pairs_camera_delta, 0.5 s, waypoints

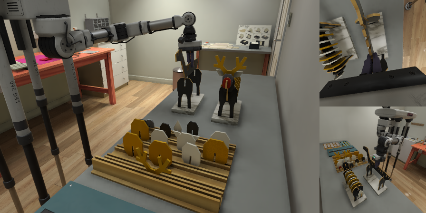R 163 -218 1128, 9 94 34, -92 -6 39, 5. Base. Camera 493, -2 -91 -41

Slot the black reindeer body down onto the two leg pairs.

position x=-1 y=+7 z=+0 rotation rx=+1.8 ry=+0.3 rz=-0.6 grip=-5 | base forward=+0 left=+0 turn_left=+0.0
